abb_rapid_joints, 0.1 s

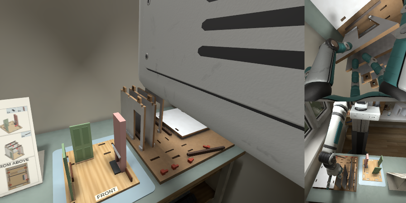R joints 10 70 56 0 54 -104, 749 -117 245, 0 0 -100, -7 100 0, 34, tips 0 -25 146, 113 -36 129, 15 20 147, -15 20 146, -113 -36 129. Torso joints 934. Base. Camera 58 258 469, 82 -45 -36, -46 -89 5
MoveAbsJ [9.7,70.2,55.6,0.0,53.9,-103.7], vmax, fine, tool0;
g_MoveTo 34.0;
Set_thumb [0.0,-24.8,146.5];
Set_index [112.5,-36.5,129.1];
Set_middle [14.9,20.3,146.8];
Set_ring [-14.7,20.3,146.3];
Set_little [-112.7,-36.5,129.1];
Set_torso [933.6];
Set_base [0.0,0.0,0.0];

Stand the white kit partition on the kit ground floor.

MoveAbsJ [9.7,70.4,55.6,0.0,53.8,-103.6], vmax, fine, tool0;
g_MoveTo 33.1;
Set_thumb [0.0,-24.3,146.5];
Set_index [112.6,-36.4,129.0];
Set_middle [14.3,19.2,146.8];
Set_ring [-14.6,20.3,146.3];
Set_little [-112.8,-36.5,129.0];
